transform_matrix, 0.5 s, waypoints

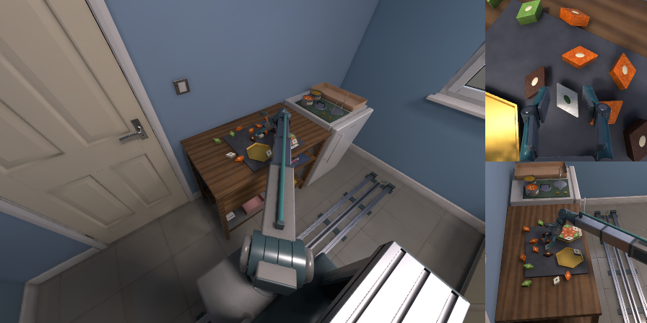R 735 -512 885, 54 32 -78, 51 -86 0, 48. Base. Camera 20 126 1629, 55 -37 -75, -56 -83 0
matrix: 0.668 0.507 0.545 0.735 0.394 -0.862 0.320 -0.512 0.632 0.001 -0.775 0.885; gripper: 0.048
base: 0.000 0.000 0.000

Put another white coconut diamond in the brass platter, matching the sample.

matrix: 0.668 0.507 0.545 0.736 0.393 -0.862 0.320 -0.513 0.632 0.001 -0.775 0.864
